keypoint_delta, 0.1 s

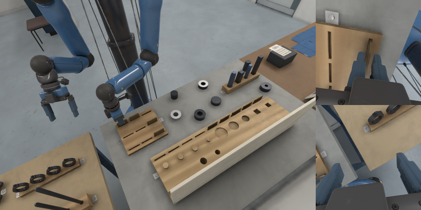R -475 555 404, 7 87 -49, -99 0 -15, 94. L -270 704 456, 0 100 0, -48 0 88, 15. Base. Camera 760, -9 79 61, 99 11 0

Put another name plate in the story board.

R500500500 L501507500502501496497501505 B500500500
